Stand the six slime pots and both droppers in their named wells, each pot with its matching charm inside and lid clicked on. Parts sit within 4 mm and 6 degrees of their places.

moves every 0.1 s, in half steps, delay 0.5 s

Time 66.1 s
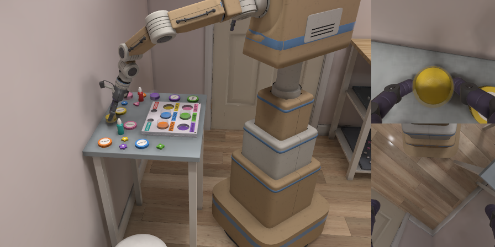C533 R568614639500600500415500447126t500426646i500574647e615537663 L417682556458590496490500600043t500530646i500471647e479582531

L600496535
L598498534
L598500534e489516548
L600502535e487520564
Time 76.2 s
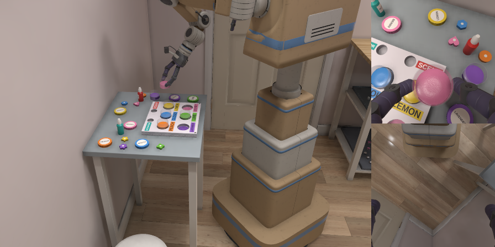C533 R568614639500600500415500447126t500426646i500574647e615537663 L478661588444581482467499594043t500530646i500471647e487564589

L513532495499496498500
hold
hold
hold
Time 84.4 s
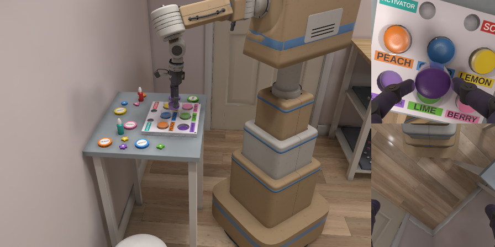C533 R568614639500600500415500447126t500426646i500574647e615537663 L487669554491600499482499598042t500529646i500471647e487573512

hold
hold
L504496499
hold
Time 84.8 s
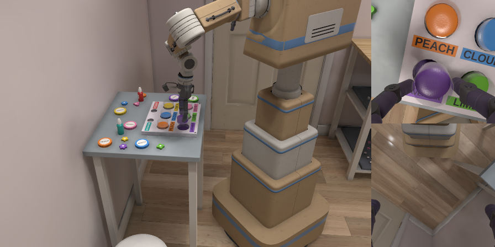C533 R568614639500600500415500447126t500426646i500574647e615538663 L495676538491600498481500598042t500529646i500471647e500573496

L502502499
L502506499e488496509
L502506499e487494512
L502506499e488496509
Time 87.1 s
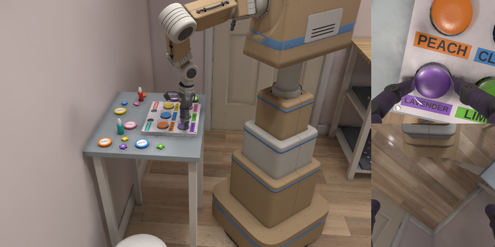C533 R568614639500600500415500447126t500426646i500574647e615538663 L495684536491600498482500598043t500530646i500470646e494571502

Re499500496 L502448499e525476475
L502456499
hold
L503494501
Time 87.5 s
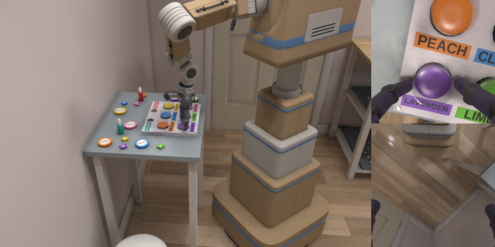C533 R568614639500600500415500447126t500426646i500574647e615537663 L495684536491600498482500598053t500535646i500466647e494570502

hold
hold
Lt500505502i500495502
Lt500514503i500483503
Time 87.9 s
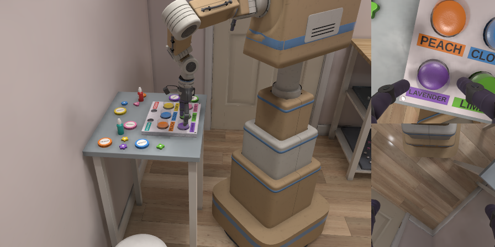C533 R568614639500600500415500447126t500426646i500574647e615537663 L495677536491600498482500598058t500538646i500463647e497567498

Lt500529501i500471501
Lt500528499i500470498
Lt500520497i500479497
Lt500510498
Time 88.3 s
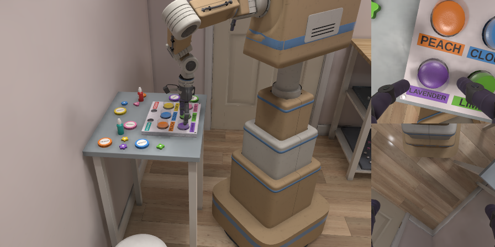C533 R568614639500600500415500447126t500426646i500574647e615537663 L495676536491600498482500598059t500538646i500463647e497567498

hold
hold
L495490498501504502500t500494500i500506500
L483482494501510502500t500487500i500512500
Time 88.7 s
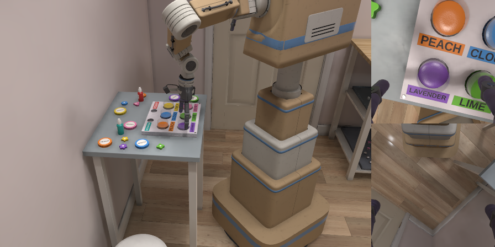C533 R568614639500600500415500447126t500426646i500574647e615537663 L495676536491600498482500598120t500569648i500432648e497567498

L470480490501514502500i500511499
L461484488501518504500t500491499i500510499
L454488488501520504500t500494499i500511499
L452490489501520504500t500495500i500512500
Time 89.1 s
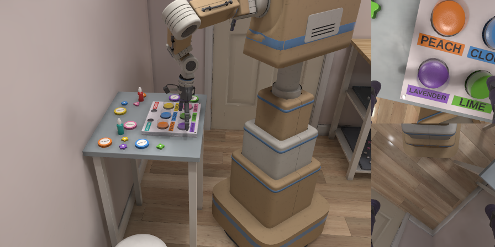C533 R568614639500600500415500447126t500426646i500574647e615537663 L495676536491600498482500598126t500575647i500426647e497567498

L454492486501520504500t500494500i500513500
L454492486502520506500t500493500i500513495
L454494486502520506500t500492500i500513491
L452494487501522504500t500492500i500513486e500506500
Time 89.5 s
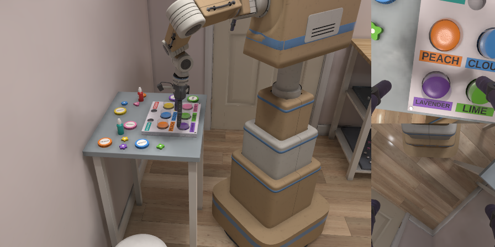C533 R568614639500600500415500447126t500426646i500574647e615537663 L488673534489599500493499600103t500560646i500441646e501565495

L454496486500520504500t500492498i500511489
L454496488500520506500t500492494i500509493
L452496487502520506500t500492491i500503498
L452496487501520504500t500489487i500503499
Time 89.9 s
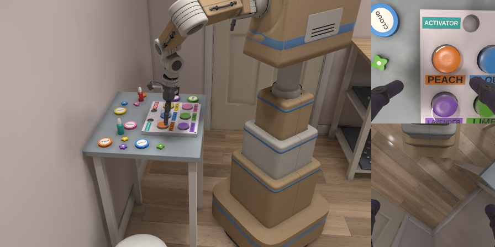C533 R568614639500600500415500447126t500426646i500574647e615537663 L478672532487599503507498600078t500552646i500458644e503564494

L454498486501520504500t500489490
L454500488502520506500t500491494
L454502488500520506500t500498502i500502500
L454502488500520504500t500503504i500506498
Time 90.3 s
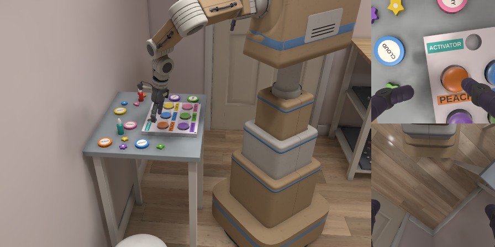C533 R568614639500600500415500447126t500426646i500574647e615537663 L468672529485599506522498598053t500541642i500472631e503564494

L454504488501520504500t500502499i500500501
L454508486501520504500t500499496i500499500
L455512485500520506500
L458516487500520506500t500498499i500499500
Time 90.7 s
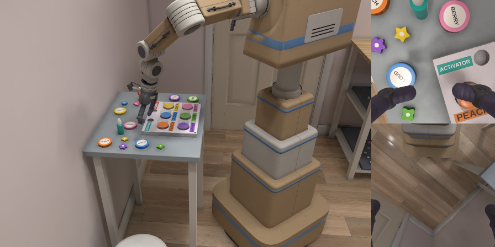C533 R568614639500600500415500447126t500426646i500574647e615537663 L457672527483598509536497593039t500529631i500474630e501564495

L461520490501520504500t500497500
L466526490501520504500
L471534492501520504500
L480538493502518506500
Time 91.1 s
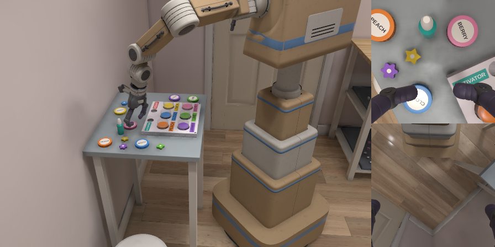C533 R568614639500600500415500447126t500426646i500574647e615537663 L447674524483598512549498587039t500530631i500475630e497566499

L490532496500516504500
L497524499500512504500
L502512499
hold
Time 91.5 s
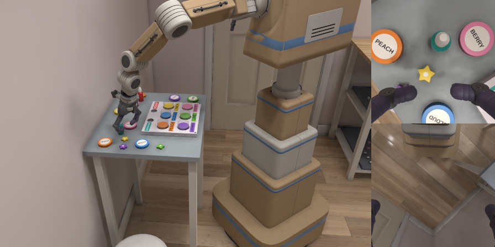C533 R568614639500600500415500447126t500426646i500574647e615537663 L439680522482597516562498579036t500527630i500475630e491569505

hold
L504494500500500500500
hold
hold
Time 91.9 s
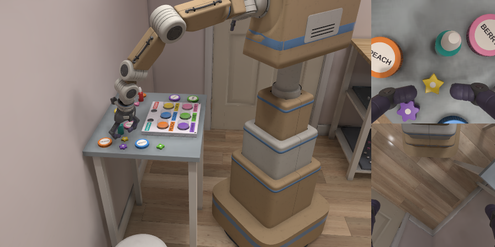C533 R568614639500600500415500447126t500426646i500574647e615537663 L436687521482597518570500572036t500527630i500475630e487574512

hold
L502496499
L502506499
L502522499
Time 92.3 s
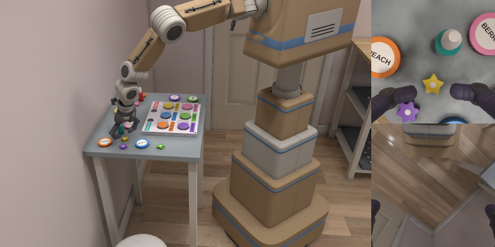C533 R568614639500600500415500447126t500426646i500574647e615537663 L436687521482597518570500572036t500527630i500475630e487574512

L503530501
L504524500
L504512500
hold
Li500499501
hold
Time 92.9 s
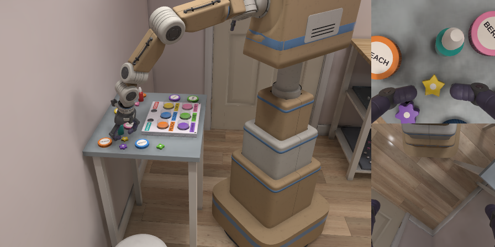C533 R568614639500600500415500447126t500426646i500574647e615537663 L436690521482597518570500572036t500527630i500475630e486576514

hold
L504500500t500495500i500504501
hold
Li500504501
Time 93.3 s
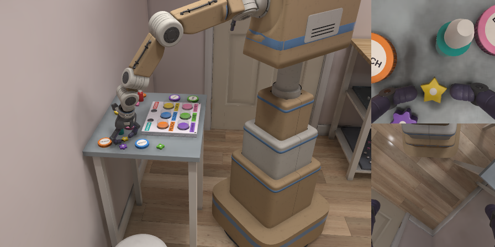C533 R568614639500600500415500447126t500426646i500574647e615537663 L436693521481597518570500572035t500526630i500475630e484580517

L504500500t500498501i500504501
Li500504501
Lt500503501i500499501
Lt500501500i500502500
hold
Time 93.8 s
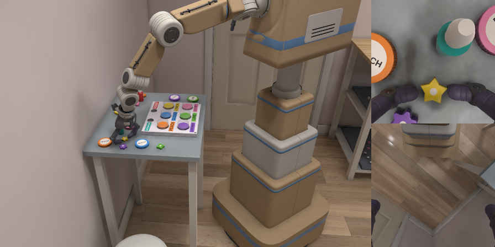C533 R568614639500600500415500447126t500426646i500574647e615537663 L436693521481597518570500572029t500523629i500477630e484580518

Lt500499500i500502500
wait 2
L504492500
L502482499
L503466501501496502500
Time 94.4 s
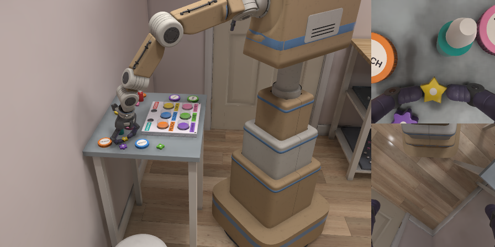C533 R568614639500600500415500447126t500426646i500574647e615537663 L436694521481597518570500572025t500522629i500480629e484580518

L507452508501490502500t500498500i500502500
L525438529500478500500e524450452
Re496500495 L543432554499470498500i500503500e527450455
L558440574499466498500i500503499
L565460582500466500500
L568474589502464499500i500503499
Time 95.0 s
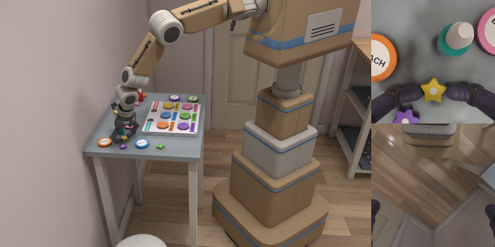C533 R568614639500600500415500447126t500426646i500574647e615537663 L436691521481597518569500572025t500522629i500481630e485577515

L567486587502464499500
L569492591499464498500
L568496589499466498500
L568498589500464500500
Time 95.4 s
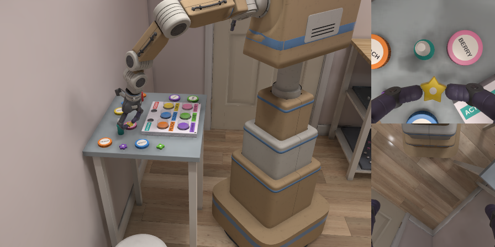C533 R568614639500600500415500447126t500426646i500574647e615537663 L443679530478597514554500584025t500521630i500481630e491568506

L571502590500464500500t500497499i500504498
L571504590500464500500
L566508585500464500500
L553514569500470500500i500504499e474540603
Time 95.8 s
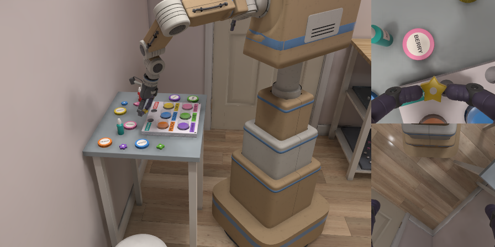C533 R568614639500600500415500447126t500426646i500574647e615537663 L456676549475596508531500595024t500522630i500481630e489568508

L536518546500478500500
L520512522500486500500
hold
L504498499
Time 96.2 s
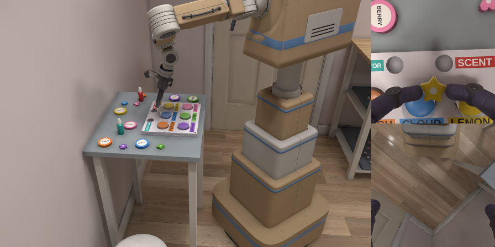C533 R568614639500600500415500447126t500426646i500574647e615537663 L469677567474597502507500600024t500521630i500481630e482576522

hold
hold
L503504501
L505510502499502498500
